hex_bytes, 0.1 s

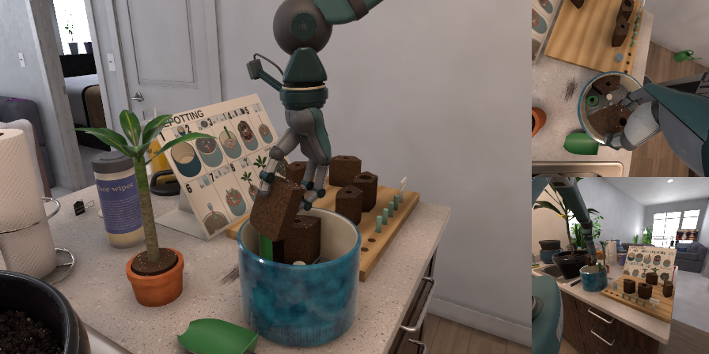R 16 232 526, -51 81 -28, 72 58 37, 45, tips 15 17 124, 24 77 125, 7 77 125. Base. Camera 1358, -1 36 93, 100 3 0

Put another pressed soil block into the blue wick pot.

7F683C86C81482480BB00800800800800800800800800800800800800
